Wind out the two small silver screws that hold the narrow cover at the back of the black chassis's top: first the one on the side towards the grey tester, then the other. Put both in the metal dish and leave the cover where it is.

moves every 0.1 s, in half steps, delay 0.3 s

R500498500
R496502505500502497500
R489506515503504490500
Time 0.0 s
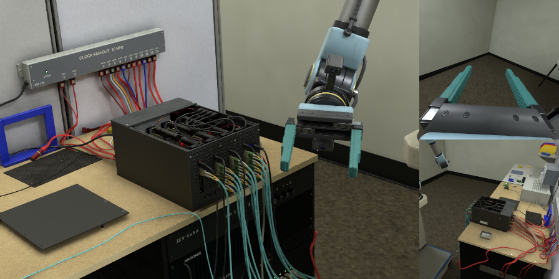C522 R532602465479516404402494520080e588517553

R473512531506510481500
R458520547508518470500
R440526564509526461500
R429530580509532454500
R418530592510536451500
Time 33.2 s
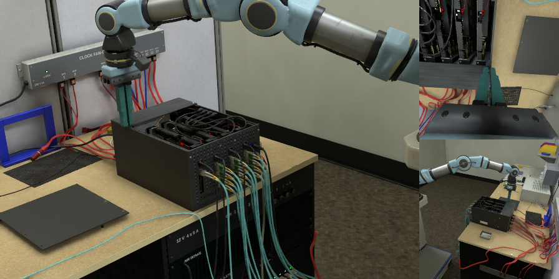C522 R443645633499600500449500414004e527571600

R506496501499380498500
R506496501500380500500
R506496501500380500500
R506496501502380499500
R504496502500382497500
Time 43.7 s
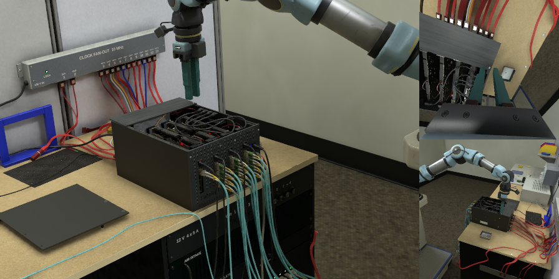C522 R482641666500600500560500580018e532559595

hold
R500502500
R498506501e493508497
R500508503e493510497
R498508501
R501510502
R500508500
R503506500
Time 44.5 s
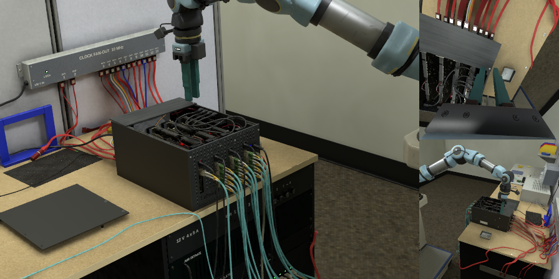C522 R481642667500600500560500580018e531560595

R503504498
R503504498
R503504498
R502498499
hold
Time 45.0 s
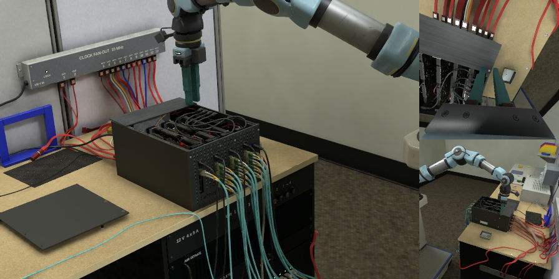C522 R481645667500600500560500580018e531561594

R501498502
hold
hold
hold
R502498499500500500495
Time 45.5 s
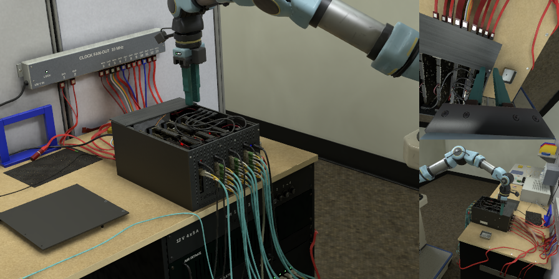C522 R481645667500600500560500580018e531561595

hold
R501500502
hold
R501502502500500500487
hold
hold
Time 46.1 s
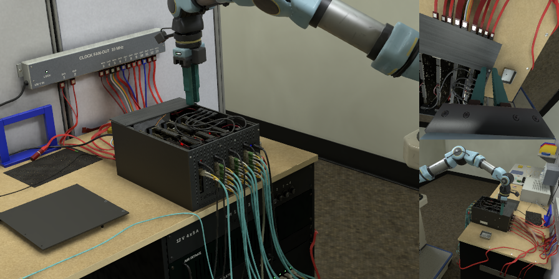C522 R481645667500600500560500580013e531561595

R502500499
hold
R502500499500474500500
R500500500500438500500
R500500500500418500500
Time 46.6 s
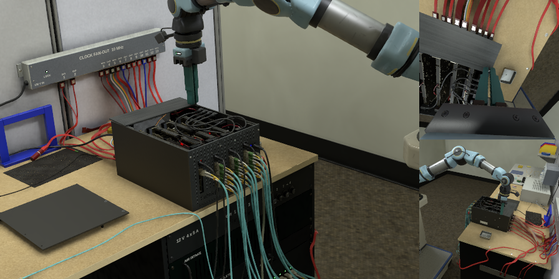C522 R481645667500600500560500580004e531561595

R500500500500412500500
R500500500500410500500
R500500500500410500500
R501500502500410500500
R501500502498412501500
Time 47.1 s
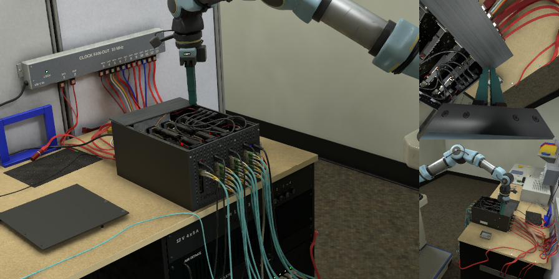C522 R481645667500600500492500600004e534557598

R501502502500412500500
R501500502500412500500
R501500502500410500500
R501500502500410500500
R501502502500412500500
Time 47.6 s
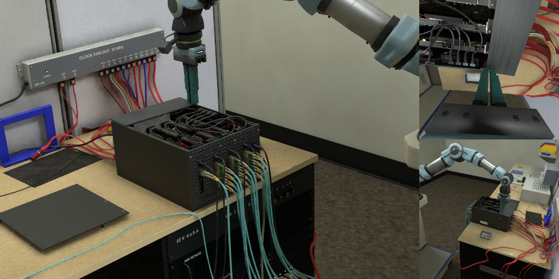C522 R481645667500600500421500561004e538554603

R501502502500412500500
R501500502500412500500
R501500502500412500500
R501500502500410500500
R501500502500410500500
